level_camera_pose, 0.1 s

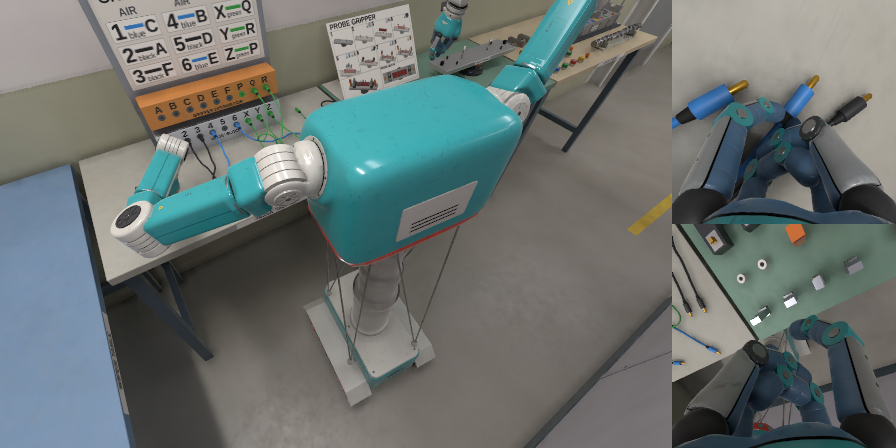R 335 481 1102, -14 98 13, 72 20 -66, 0, tips 0 18 95, 15 0 123, 0 -16 67, -15 0 123. L -533 746 664, -47 87 -16, -82 -50 -29, 0, tips 0 -18 95, 8 0 121, 0 16 67, -9 0 122. Base. Camera 1597, 1 78 62, 100 -1 0
R584620525486598513572520434000t500500500i500500500m500500500r500500500 L367686416453587484418450471000t500500500i500500500m500500500r500500500 B500500500

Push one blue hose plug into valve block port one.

Rt500506489m500500509 L367688416454587484418451471000t500494490i487500491m500501509r513500491
